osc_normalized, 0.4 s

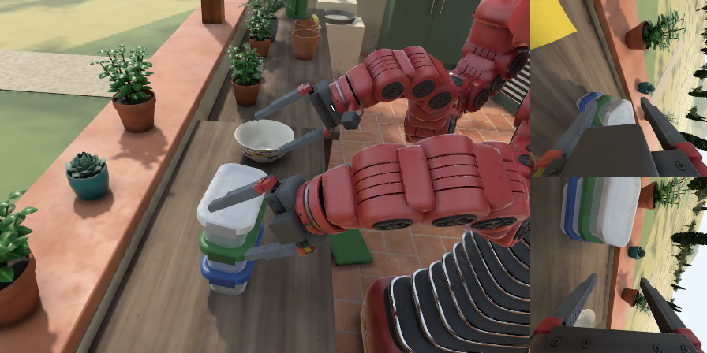R 669 226 241, 84 4 -55, 55 3 84, 80. L 702 506 242, 72 -28 -63, 59 -22 78, 80. Camera 638 890 632, 5 -80 -60, -100 -9 3

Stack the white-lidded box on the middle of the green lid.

[0.000, -0.008, -0.001, 0.000, 0.000, 0.000, -1.00, -0.002, -0.002, 0.008, 0.000, 0.000, 0.000, -1.00]
